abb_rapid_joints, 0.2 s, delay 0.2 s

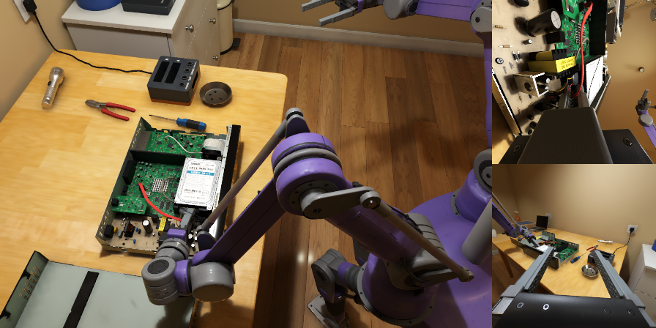R joints 16 30 106 88 96 84, 554 -101 296, 16 98 -7, 98 -17 -7, 80. L joints 60 39 145 67 98 -11, 334 467 50, 64 -58 -50, 36 -34 87, 12. Torso joints 241. Camera -110 615 897, 47 -34 -81, -58 -81 1
T_ROB_R: MoveAbsJ [16.0,30.3,106.4,87.6,96.1,84.2], vmax, fine, tool0;
T_ROB_R: g_MoveTo 80.0;
T_ROB_L: MoveAbsJ [59.8,38.7,145.0,67.3,98.2,-10.7], vmax, fine, tool0;
T_ROB_L: g_MoveTo 11.6;
Set_torso [240.8];

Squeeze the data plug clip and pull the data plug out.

T_ROB_R: MoveAbsJ [16.0,30.4,106.4,87.6,96.1,84.2], vmax, fine, tool0;
T_ROB_L: MoveAbsJ [59.8,38.6,145.0,67.1,98.2,-10.7], vmax, fine, tool0;
T_ROB_L: g_MoveTo 6.1;
